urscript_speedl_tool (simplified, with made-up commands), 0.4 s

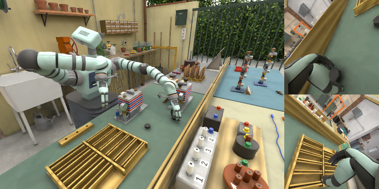R -200 331 584, -12 99 -8, 28 -4 -96, 38, tips 12 14 104, 20 64 105, 5 65 105. L 196 518 714, 0 100 0, -33 0 94, 52, tips 12 -7 104, 20 -72 106, 5 -71 105. Base. Camera 537, -1 44 90, 100 3 0

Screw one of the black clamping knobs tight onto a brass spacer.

right: speedl(in_tool([0.000, 0.000, 0.000, 0.00, 0.00, 0.00]), a=5)
right: rq_move(136)
right: set_thumb([0.000, 0.000, 0.000])
right: set_index([0.000, 0.000, 0.000])
right: set_middle([0.000, 0.000, 0.000])
left: speedl(in_tool([0.000, 0.000, 0.000, 0.00, 0.00, 0.00]), a=5)
left: rq_move(126)
left: set_thumb([0.000, -0.016, 0.000])
left: set_index([0.000, 0.013, 0.002])
left: set_middle([0.000, 0.016, 0.000])
set_base([0.000, 0.000, 0.000])
